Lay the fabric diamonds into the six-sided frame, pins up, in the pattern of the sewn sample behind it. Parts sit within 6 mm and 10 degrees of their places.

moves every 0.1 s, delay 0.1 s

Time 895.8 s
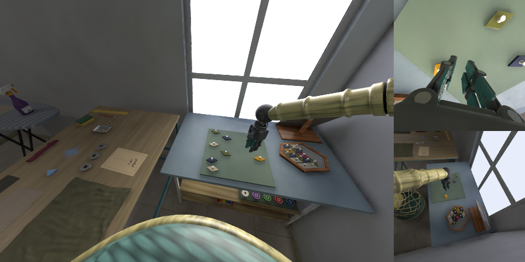C541 R575644378501600499463501593023e631519293

R449502508501490501500
R450504507501491501500e472504523
R459507506500492500500e475505521
R470511505500492500500e482509517
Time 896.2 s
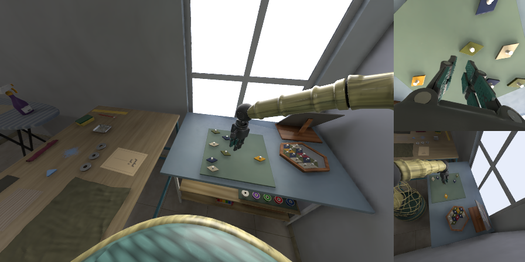C541 R553645381500600500450500587023e620520303

R484512503500494501500e491509511
R493510501500497501500e496507506
R498505501e500504502
R499502500
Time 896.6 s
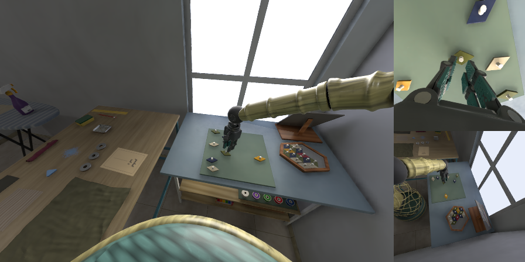C541 R546649383500600500444500583023e614524309

hold
hold
R501500499
hold
